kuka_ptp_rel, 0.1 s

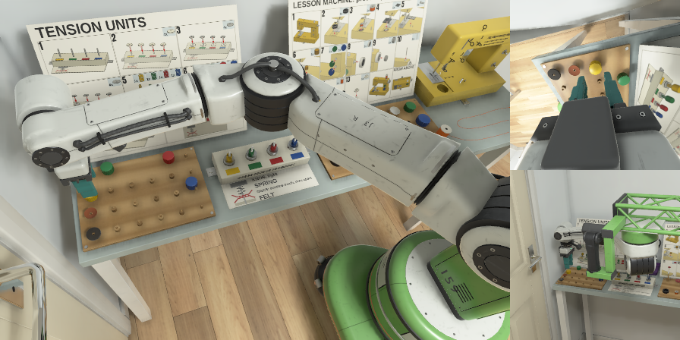R joints 62 86 -96 66 89 -83 3, 868 -386 59, 0 1 -100, 2 -100 -1, 34. Torso joints 367. Base. Camera 722 42 704, -26 -49 -83, -95 30 12

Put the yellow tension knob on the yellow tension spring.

PTP_REL {A1 -0.47, A2 0.17, A3 -0.99, A4 -0.76, A5 0.71, A6 0.88, A7 -0.56}
SET_torso({t1 -1.3})
